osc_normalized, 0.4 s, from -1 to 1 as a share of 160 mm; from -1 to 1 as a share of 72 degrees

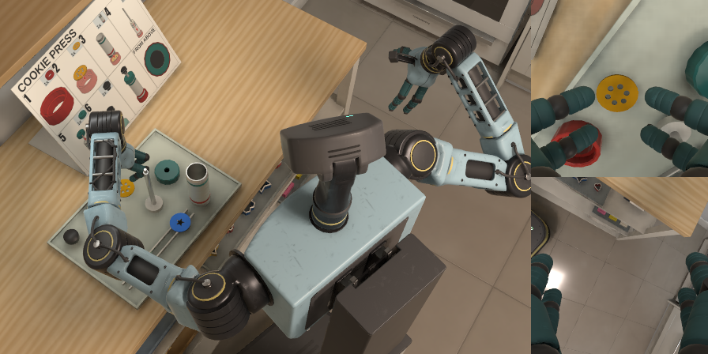R 255 -446 258, 41 1 -91, 66 -70 29, 112, tips 19 -66 131, 19 66 131, -19 66 131, -19 -66 131. L 578 142 50, 0 0 -100, -60 -80 0, 36, tips 19 26 111, 19 -26 111, -19 -26 111, -19 26 111. Base. Camera -287 457 1584, 36 -33 -87, -65 -76 1

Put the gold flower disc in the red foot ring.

[0.000, 0.000, 0.000, 0.000, 0.000, 0.000, -1.00, 0.000, 0.000, 0.000, 0.000, 0.000, 0.000, 0.000, 0.000, 0.000, 0.000, 0.000, 0.000, -0.042, 0.043, -0.218, 0.001, 0.002, -0.007, 0.35, 0.000, 0.000, 0.000, 0.000, 0.000, 0.000, 0.000, 0.000, 0.000, 0.000, 0.000, 0.000, 0.000, 0.000, 0.000]
